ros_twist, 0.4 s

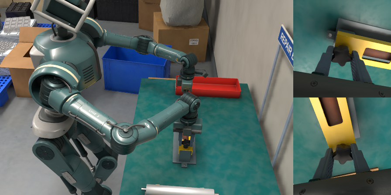R 534 -161 906, 0 0 -100, 100 -5 0, 33. L 535 156 904, -1 0 -100, -1 -100 0, 34. Base. Camera 450 -1125 1827, -7 81 -59, 100 8 0

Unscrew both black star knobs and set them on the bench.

right_twist: {linear: {x: 0.001, y: -0.003, z: 0.000}, angular: {x: 0.01, y: 0.01, z: 2.01}}
right_gripper: {position: 0.000}
left_twist: {linear: {x: 0.003, y: 0.003, z: 0.000}, angular: {x: -0.01, y: -0.01, z: 2.03}}
left_gripper: {position: 0.000}
cmd_vel: {linear: {x: 0.000, y: 0.000}, angular: {z: 0.000}}
